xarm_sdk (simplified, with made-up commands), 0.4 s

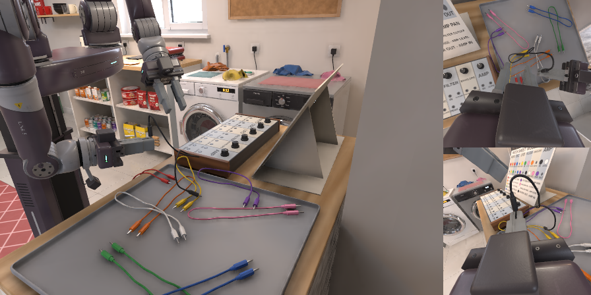R 367 -221 1005, 76 65 -10, 65 -76 -1, 2. L 419 -149 1081, 43 -48 -77, -75 -66 0, 30. Base. Camera 655 -825 1286, -16 89 -42, 99 16 -3
right.set_servo_cartesian([367.4, -220.8, 1005.4, -174.7, -84.2, 35.2])
right.set_gripper_position(18)
left.set_servo_cartesian([419.2, -148.9, 1080.8, -179.8, -39.9, -48.7])
left.set_gripper_position(269)
base.move(0.0, 0.0, 0.0)

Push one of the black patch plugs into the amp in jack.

right.set_servo_cartesian([367.1, -219.9, 1005.4, -174.2, -84.2, 34.7])
right.set_gripper_position(4)
left.set_servo_cartesian([419.3, -147.2, 1080.9, -179.8, -39.9, -48.7])
base.move(0.0, 0.1, 0.0)
